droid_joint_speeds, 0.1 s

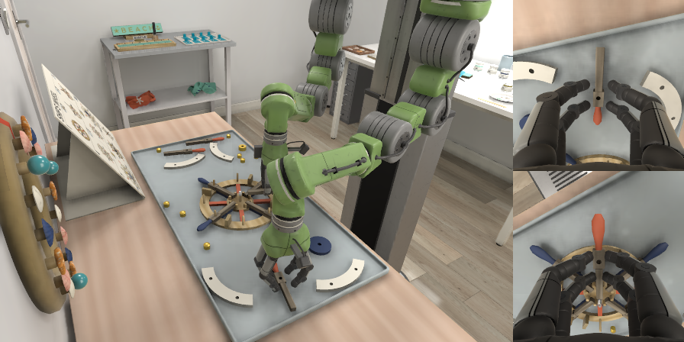R joints -35 -13 66 62 117 151 85, 420 40 52, 0 0 -100, 39 92 0, 13, tips 18 -13 146, 18 15 146, -18 12 146, -18 -11 146. L joints 12 3 70 28 136 125 -68, 557 301 30, 0 0 -100, 98 -22 0, 25, tips 19 21 147, 18 -21 147, -18 -20 147, -18 20 146. Torso joints 662. Base. Camera 881 723 630, -43 -72 -54, -87 50 3

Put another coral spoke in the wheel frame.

[0.00, 0.04, -0.24, 0.12, 0.15, -0.18, 0.15, 1.00, 0.000, 0.000, 0.000, 0.000, 0.000, 0.000, 0.000, 0.000, 0.000, 0.000, 0.000, 0.000, 0.00, -0.01, -0.06, 0.02, 0.04, -0.06, 0.03, 0.80, 0.000, 0.000, 0.000, 0.000, 0.000, 0.000, 0.000, 0.000, 0.000, 0.000, 0.000, 0.000, 0.000, 0.000, 0.000, 0.00]
